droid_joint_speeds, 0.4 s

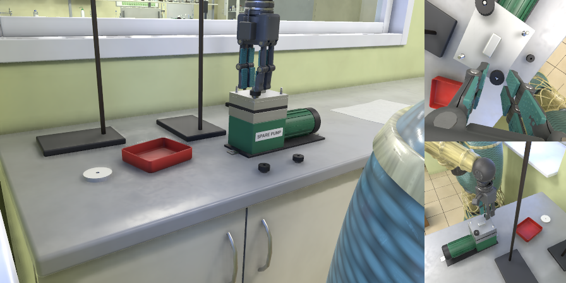R joints 159 34 29 105 -41 -74 109, 665 -259 182, 1 0 -100, -97 -24 -1, 32. Torso joints 446. Camera 33 302 320, 77 -54 -32, -57 -82 2

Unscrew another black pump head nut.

[0.13, -0.30, -0.37, 0.04, 0.33, 0.27, 1.41, 1.00, -0.001]
